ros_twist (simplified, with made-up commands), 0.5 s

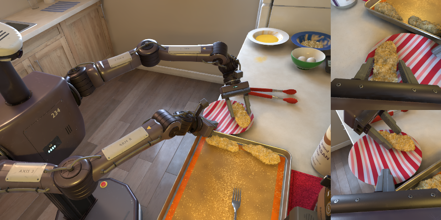R 596 341 23, 38 72 -59, 88 -47 0, 0. L 678 438 24, 45 -60 -67, -85 -52 -11, 58. Camera 745 -281 691, -37 64 -67, 90 43 -10

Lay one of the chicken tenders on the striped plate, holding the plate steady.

right_twist: {linear: {x: 0.000, y: 0.000, z: 0.000}, angular: {x: 0.00, y: 0.00, z: 0.00}}
right_gripper: {position: 0.000}
left_twist: {linear: {x: -0.004, y: 0.004, z: 0.035}, angular: {x: 0.00, y: 0.00, z: 0.00}}
left_gripper: {position: 0.058}
